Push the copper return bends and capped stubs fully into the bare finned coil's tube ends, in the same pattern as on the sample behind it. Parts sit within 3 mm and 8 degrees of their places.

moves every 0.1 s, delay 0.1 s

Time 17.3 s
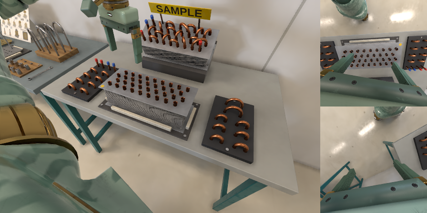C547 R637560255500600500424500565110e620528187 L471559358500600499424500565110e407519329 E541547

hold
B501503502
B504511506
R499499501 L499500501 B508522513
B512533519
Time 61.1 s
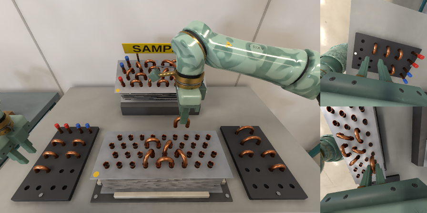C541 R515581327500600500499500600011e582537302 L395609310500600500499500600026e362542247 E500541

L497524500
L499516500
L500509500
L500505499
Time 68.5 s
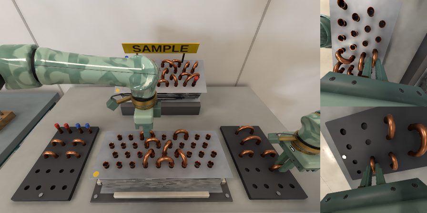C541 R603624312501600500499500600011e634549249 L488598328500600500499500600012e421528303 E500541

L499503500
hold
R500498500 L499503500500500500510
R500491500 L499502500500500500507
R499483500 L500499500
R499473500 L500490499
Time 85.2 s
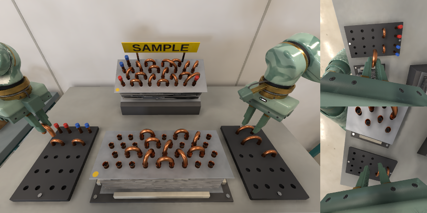C541 R572586324500600500454500589025e623538271 L413585323500600500533500595012e371530266 E500541

R541513501500517499500 L537487499500514500500
R537515500500516499500 L538489499500515500500
R532517500500514499500 L541491499500516500500
R528518501501513499500 L544493499500516500500
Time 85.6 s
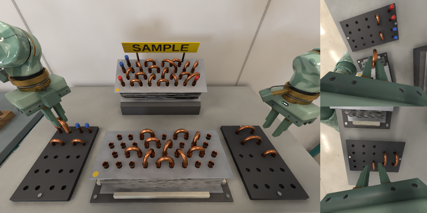C541 R589592325500600499478501598025e628541263 L430580323500600500552500585012e378526275 E500541

R524520500501512499500 L546494499500517500500
R520522500500511500500 L548496499500518499500
R516525500500508500500 L549498498500518499500e530492525
R512526500500505500500 L549499499500518499500
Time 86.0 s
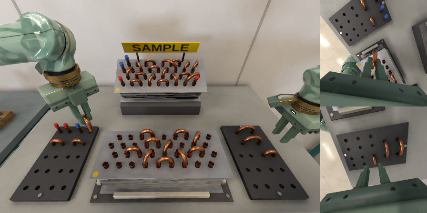C541 R599602325500600499495501600025e630545260 L450578323500600500573500569012e391523286 E500541

R507525499 L548500499500515500500
R504523499 L545501499500512500500
R501518499 L537503499500507499500
R500511499 L525505499
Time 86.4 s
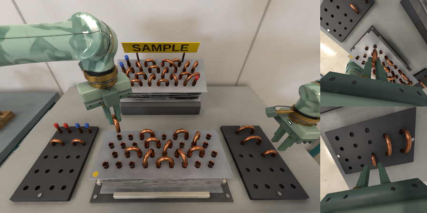C541 R602613325500600499498501600025e630548259 L470578323499600500586501552012e405522295 E500541

R499505500 L513506499
R499502500 L506506500
L502504500
R500500499 L500502500
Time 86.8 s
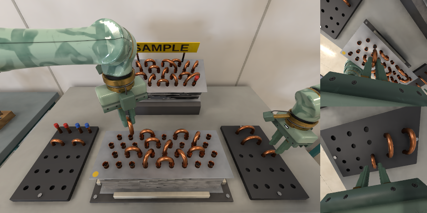C541 R602615325500600499498501600025e630548260 L476581323500600500586500551012e408523297 E500541

hold
hold
hold
R501504500501500500500 L500506499
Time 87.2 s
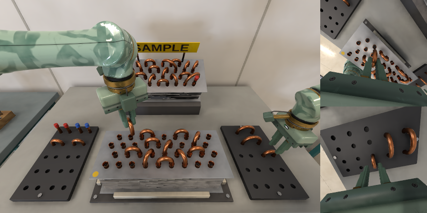C541 R602615325500600499498501600025e630548259 L476581323500600500586500551012e408523297 E500541

R501508499 L500513499501501500500
R501512499 L500519500
R501514500500501500500 L500521500500500499500
R500513500 L499519499
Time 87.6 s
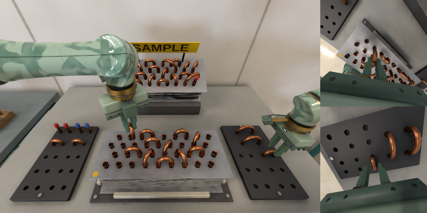C541 R602620325500600500499500600025e630550260 L476589323500600500586499551012e408528298 E500541

R500509499 L499516499
R500505499 L500512500
R500502500501500500474 L500509500
L500508500
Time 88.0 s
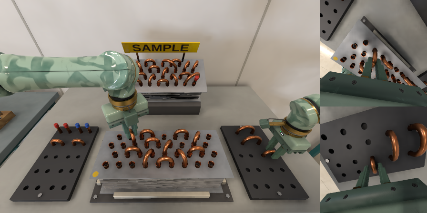C541 R602623325500600500499500600024e629551260 L476595323501600500586499551012e407532299 E500541

L499508500
L499507500
L500505500
hold
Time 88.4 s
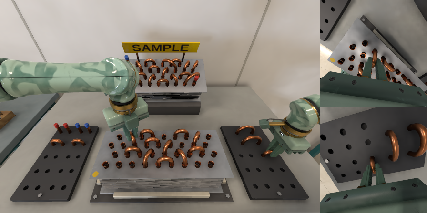C541 R602623325500600501499499600011e629551260 L476597323501600500586499551012e407534299 E500541

hold
R500500500
hold
R500498500 L499503500500500500510
R500491500 L499502500500500500507
R500483500 L500500500
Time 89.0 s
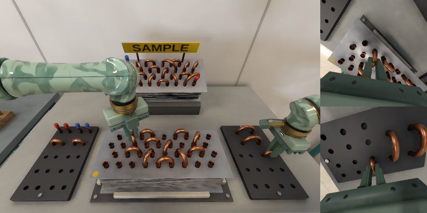C541 R602623325500600501499499600011e630551259 L475598323501600500586499551020e407534299 E500541

R499472499 L500490499
R498464499 L500482499
R495461500499498500500 L497475500501499500500
R492463500499496500500 L493473501500497500500
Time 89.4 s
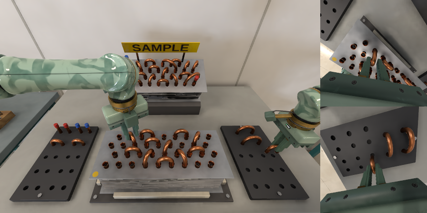C541 R602610325500600501498499600011e630546258 L475593323501600500586499551019e407530298 E500541

R489466500500492500500 L482477503500493500500
R486467499500488500500 L472484506500489500503
R483470499499486500500 L464492508500485500500
R480473499499485500500 L460498509499482501500
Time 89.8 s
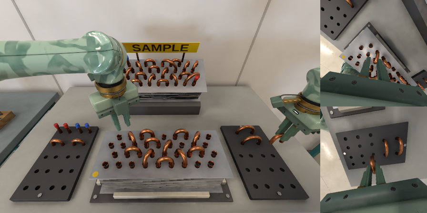C541 R597595325500600501485499599011e630542260 L466584325501600501579499562022e399526293 E500541

R477475499500485500500 L459501510499481501500
R474477499500485500500 L459502510500481500504
R471480499499484500500 L459504510500481500500
R468482499499484500500 L459507509500482500500
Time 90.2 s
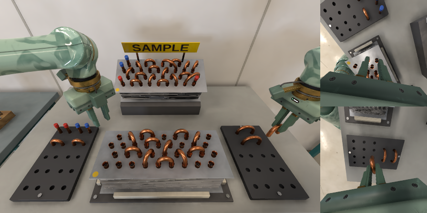C541 R586585325500600500462500593011e626538266 L449585329501600500558499581026e388527286 E500541

R466485499500484500500 L461509509500482501500
R463487498500483500500 L463511509500482501500
R461489498500482501500 L466514508500483500500
R459491498500481501500 L469515507500484500500
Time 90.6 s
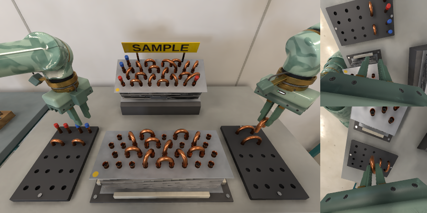C541 R571579324501600500440500580011e621534274 L432589333500600500534500594026e381531280 E500541

R458493498500481500500 L473517506500485500500
R457495498500481500500 L476520506500486500500
R456498498500482501500 L479522505500487501500e495507495
R456500498500484501500 L484524503500488501500e497507497
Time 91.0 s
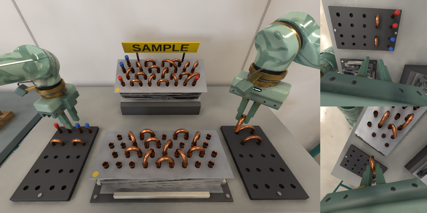C541 R553576323501600500420501560011e611532285 L420598336501600500512500599026e379534278 E500541

R463503498500490501500 L488526503501490500500e498510499
R471505498500496500500 L490529502501493500500
R483506499500499500500 L494527501
R492506499 L497523500500499500500
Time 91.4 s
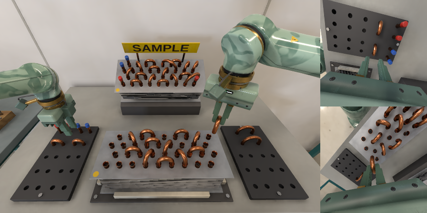C541 R538578323501600500413501549011e602532291 L415610337500600500499500600026e378540278 E500541

R498505499 L500516500
R500503500 L501510500
R501501500 L500505500
L500502499
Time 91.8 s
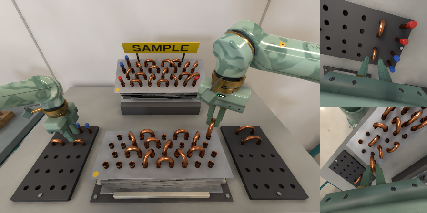C541 R537580323500600500413501549011e602533292 L415617338500600500499500600026e379542278 E500541

L500501499
hold
L500499500
hold
